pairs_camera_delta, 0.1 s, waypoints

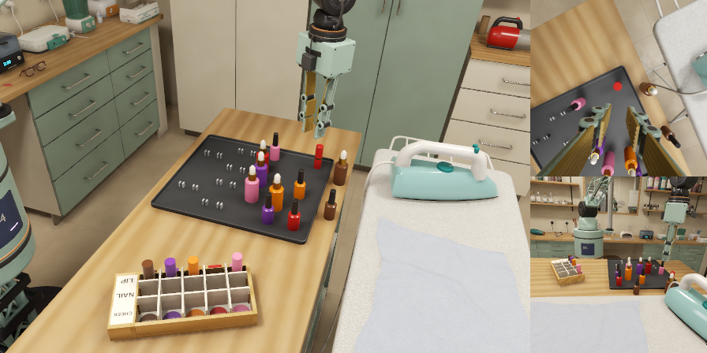R 131 -135 1172, -6 82 57, 63 48 -62, 32. Camera 729, 4 -81 -58

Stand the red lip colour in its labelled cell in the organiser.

position x=+27 y=-9 z=+38 rotation rx=+0.6 ry=+0.2 rz=-0.8
